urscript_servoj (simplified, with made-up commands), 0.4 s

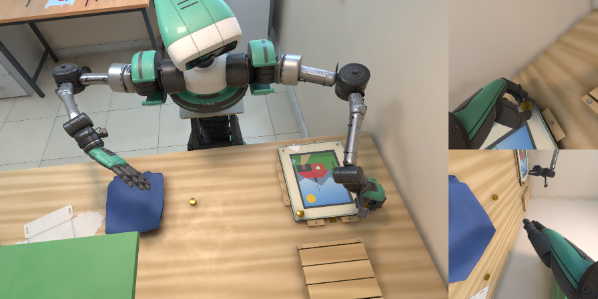R joints 110 103 -80 133 -75 41 110, 497 -293 190, 76 -12 -64, 17 99 2, 30, tips 55 104 74, 27 144 97, 5 153 102, -18 145 97, -40 123 85. L joints 118 68 -110 91 59 -95 111, 552 490 35, -1 1 -100, -4 -100 -1, 15, tips 17 -32 124, 27 -61 125, 7 -62 125, -9 -40 61, -21 -39 55. Torso joints 136. Base. Camera 888 55 922, -57 -1 -82, 7 100 -6
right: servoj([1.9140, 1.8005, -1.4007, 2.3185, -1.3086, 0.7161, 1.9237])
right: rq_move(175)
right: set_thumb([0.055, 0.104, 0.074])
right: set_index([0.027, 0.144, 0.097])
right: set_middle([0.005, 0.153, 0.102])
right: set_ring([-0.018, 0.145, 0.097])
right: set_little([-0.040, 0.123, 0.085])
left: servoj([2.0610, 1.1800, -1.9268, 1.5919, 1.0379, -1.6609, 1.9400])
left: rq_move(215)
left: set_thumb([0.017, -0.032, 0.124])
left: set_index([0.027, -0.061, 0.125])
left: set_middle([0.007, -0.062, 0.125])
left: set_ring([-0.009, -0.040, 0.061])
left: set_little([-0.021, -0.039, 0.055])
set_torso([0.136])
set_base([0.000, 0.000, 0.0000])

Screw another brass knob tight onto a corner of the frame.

right: servoj([1.9146, 1.8013, -1.4001, 2.3193, -1.3084, 0.7166, 1.9240])
right: set_ring([-0.017, 0.144, 0.098])
left: servoj([2.0642, 1.2085, -1.9249, 1.6232, 1.0221, -1.6276, 1.8913])
left: rq_move(252)
left: set_thumb([0.019, -0.068, 0.105])
left: set_index([0.020, -0.040, 0.116])
left: set_middle([0.005, -0.042, 0.115])
left: set_ring([-0.010, -0.041, 0.058])
left: set_little([-0.021, -0.039, 0.053])
set_base([0.000, 0.000, -0.0003])
